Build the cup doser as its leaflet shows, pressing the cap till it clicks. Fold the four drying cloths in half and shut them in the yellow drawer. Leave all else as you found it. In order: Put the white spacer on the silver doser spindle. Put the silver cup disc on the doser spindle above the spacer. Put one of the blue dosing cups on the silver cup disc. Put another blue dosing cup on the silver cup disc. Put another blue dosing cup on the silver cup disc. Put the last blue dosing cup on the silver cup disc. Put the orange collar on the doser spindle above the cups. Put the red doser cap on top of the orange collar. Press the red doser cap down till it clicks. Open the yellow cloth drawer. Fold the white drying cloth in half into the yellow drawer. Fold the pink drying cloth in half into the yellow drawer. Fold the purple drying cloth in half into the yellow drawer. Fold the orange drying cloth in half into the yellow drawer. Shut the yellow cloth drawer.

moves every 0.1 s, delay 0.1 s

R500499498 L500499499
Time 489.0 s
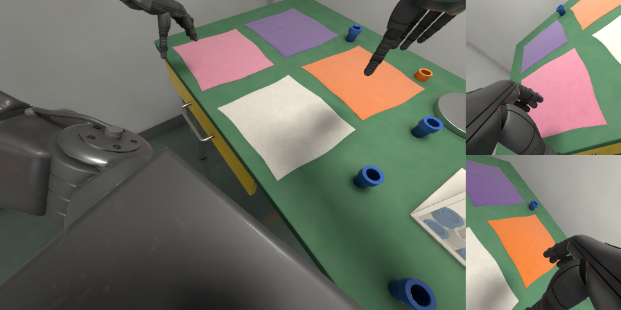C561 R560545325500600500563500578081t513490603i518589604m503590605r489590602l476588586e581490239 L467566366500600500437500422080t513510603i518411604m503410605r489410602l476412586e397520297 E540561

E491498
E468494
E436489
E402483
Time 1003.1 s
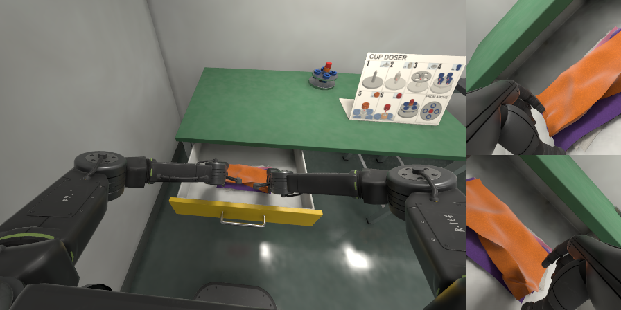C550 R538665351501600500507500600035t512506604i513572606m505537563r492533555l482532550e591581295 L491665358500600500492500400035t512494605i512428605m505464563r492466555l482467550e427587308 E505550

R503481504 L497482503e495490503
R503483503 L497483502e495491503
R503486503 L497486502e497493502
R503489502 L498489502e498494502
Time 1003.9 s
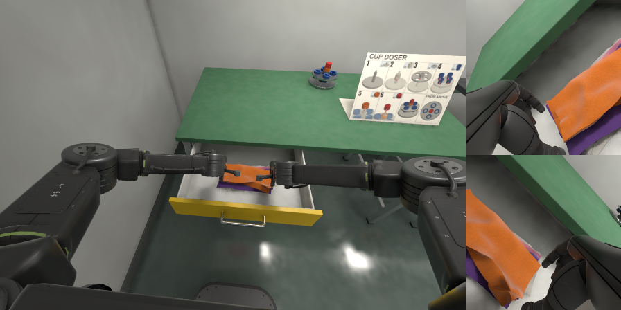C550 R539657353501600500507500600035t512506604i513572606m505537563r492533555l482532550e594575296 L489657360500600500492500400035t512494605i512428605m505464563r492466555l482467550e424582309 E505550

hold
R500497499 L500494497t500497500i500506500
R500493499 L499488495
R500489499 L498480491t500497500i500505500
R501486498500501500500 L497475488t500497500i500505500
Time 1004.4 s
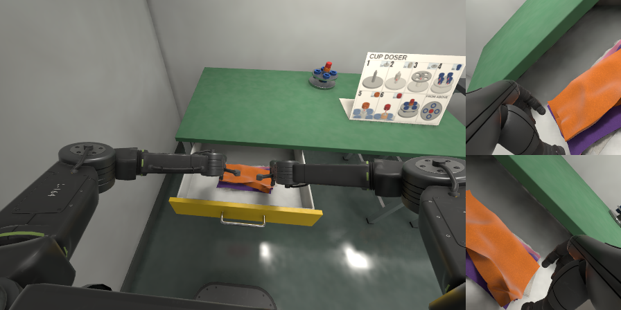C550 R539656353501600500507500600035t512506604i513572606m505537563r492533555l482532550e594575296 L489656359500600500492500400031t512492605i512432605m505464563r492466555l482467550e423581309 E505550

R501483498 L496474483500501500500t500497500i500505500
R502481498 L495476480t500497500i500505500
R503480498 L492481476500501500500t500496500i500505500e483489496
R504481498 L490487473500502500500t500496500i500505500
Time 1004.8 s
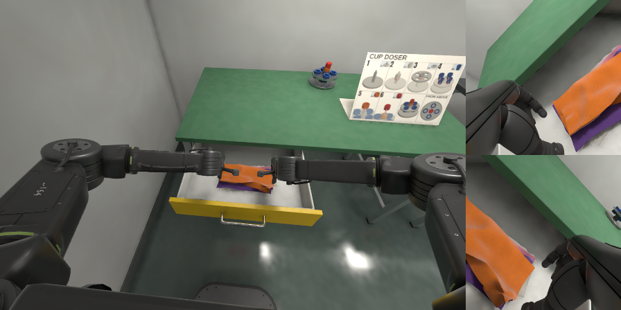C550 R540650353501600500508500600035t512506604i513572606m505537563r492533555l482532550e596572295 L488647354500600501491501400024t513488605i513438605m505464563r492466555l482467550e418578308 E505550

R504481498 L488491470t500495500i500505500
R505482498500500501500 L486494468500502500500t500495500i500505500
R505483497 L485495465t500495500i500505500
R506485497 L484496464500502500500t500494500i500505500
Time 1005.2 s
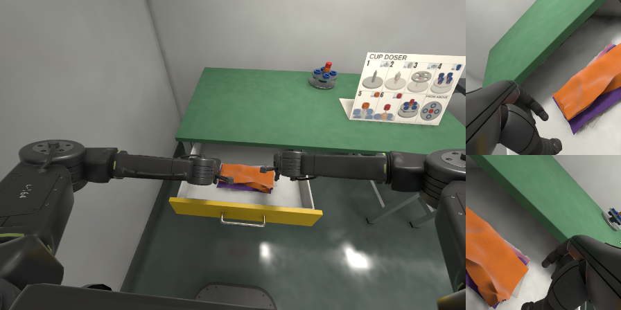C550 R541645353500600500508500600035t512506604i513572606m505537563r492533555l482532550e599569295 L484644344500600501489501401016t513482605i513444605m505464563r492466555l482467550e412576305 E505550

R506486497 L484498464t500494500i500505500e480499487
R506488497 L484499464499502500500t500494500i500505500e481498487
R508488498 L483500463t500494500i501505500e481499486
R509489497 L483502461t500494500i501505500e481502484
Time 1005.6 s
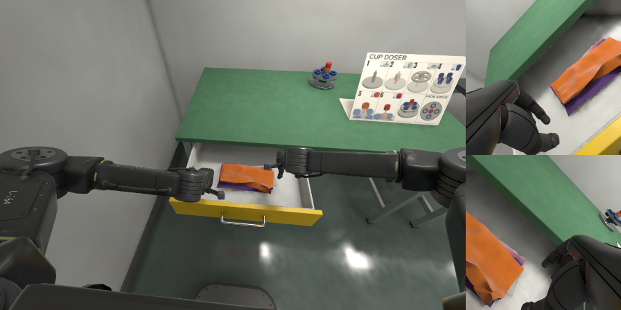C550 R543641352500600500508500600035t512506604i513572606m505537563r492533555l482532550e602566293 L480643334500600501488501401007t513476605i513449606m505464563r492466555l482467550e405576301 E505550

R510489497 L482505460500501500500t500494500i501505500e482503483
R511489496 L482507459500502500500t500494500i500505500
R512489496 L483509462t500494499i500505499
R512490496 L485510466t500495499i500503499
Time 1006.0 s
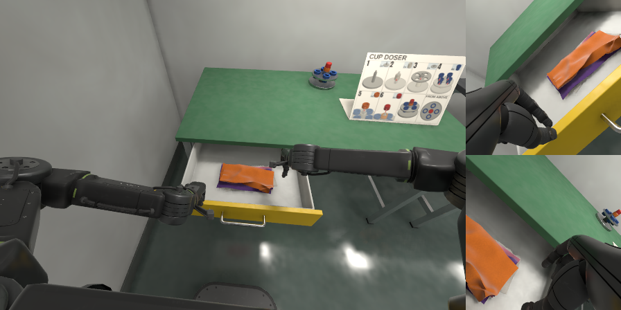C550 R546637352500600500508500600035t512506604i513572606m505537563r492533555l482532550e605564291 L474644321501600501486501401000t513469605i514455606m505464563r492466555l482467550e398576295 E505550

R514490496 L489511473499501500500t500494498i501506498m500500499
R515491496 L493513481m501500497r500500498l500500498
R517491496 L496517488500501500500
R518492496 L498520493m500500497r500500497l500500498
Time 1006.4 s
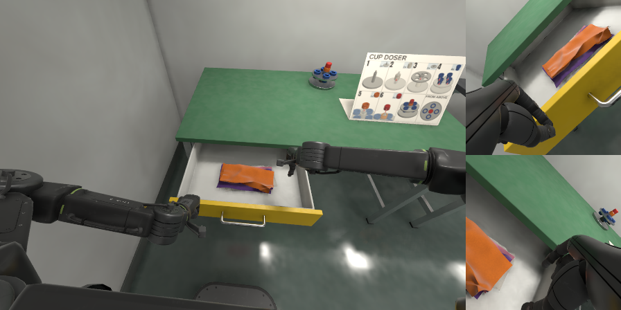C550 R551634351500600500508500600035t512506604i513572606m505537563r492533555l482532550e608562288 L470649312501600500485500401000t513466604i514457605m505463561r492466554l482467549e394579290 E505550

R519492495 L499525495m500500498l500500498
R519493495 L500529496m500500498r500500498l500499498e508512502
R519493495 L500535497r500499498
R520494495 L500538498
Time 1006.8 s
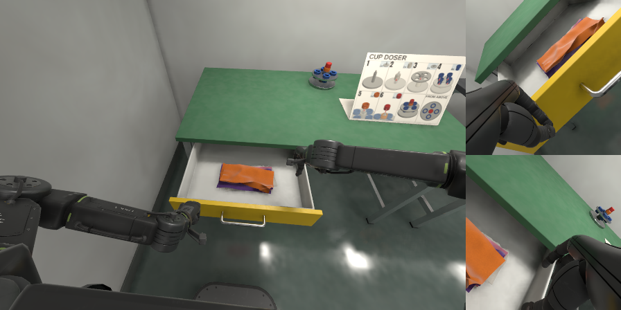C550 R558631350500600500508500600035t512506604i513572606m505537563r492533555l482532550e612560284 L469657310501600501484501401000t513466604i514457605m505463558r492466552l482466546e395583289 E505550

R520495495 L500539498
R518496495 L499537498t501496499i501504499
R515497495 L500532498
R512498496 L500525498t500496498e509511501
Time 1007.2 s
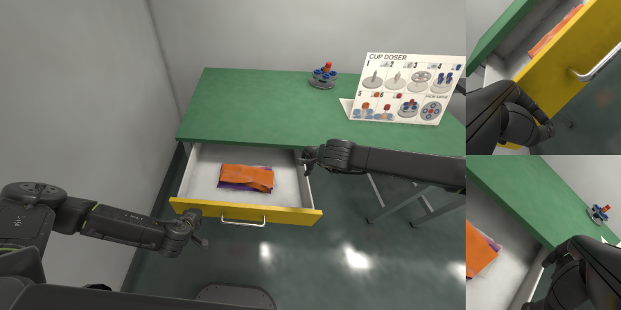C550 R563630349500600500508500600035t512506604i513572606m505537563r492533555l482532550e616558279 L469669310500600501484501401000t513466604i514457605m505463558r492465551l482466546e399589289 E505550

L500515499
hold
hold
hold
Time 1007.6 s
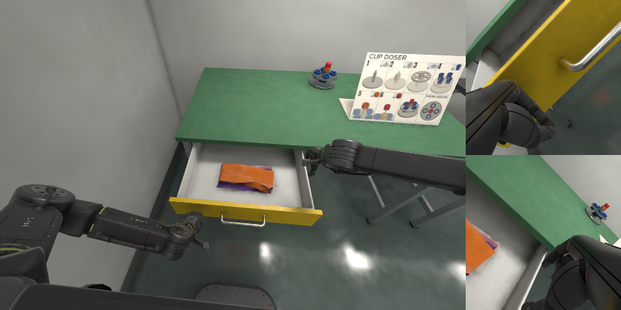C550 R566629348500600500508500600035t512506604i513572606m505537563r492533555l482532550e618558277 L469675310501600501484501401000t512467604i515458605m506463558r492465551l482466546e401591289 E505550

R500499499
L500500499
L500500501
L500500504
L500499508501500500500
L501499511
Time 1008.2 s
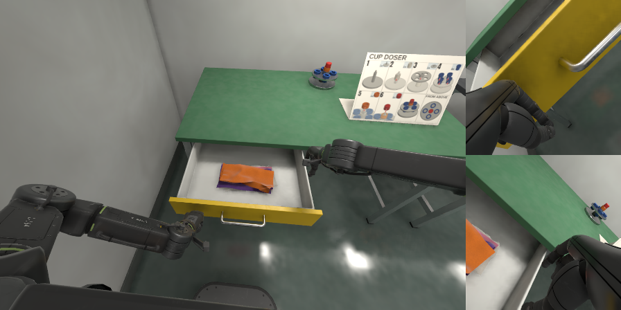C550 R566629348500600500508500600035t512506604i513572606m505537563r492533555l482532550e618558277 L470676311501600501484501401000t512467604i515458605m505463558r492465551l482466546e401591289 E505550

L501499513502500500500
L501499514502500500500t500496499
L501499514503500500500
L501500515
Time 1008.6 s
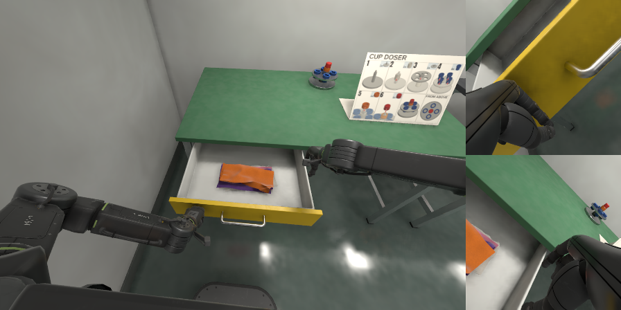C550 R566629348500600500508500600035t512506604i513572606m505537563r492533555l482532550e618558277 L470675315501600503484503401000t512467604i515458605m505463558r492465551l482466546e402591290 E505550

L501500516503499500500
L501499519503499500500
L502499522503499499500e507497508
L502499526503499499500
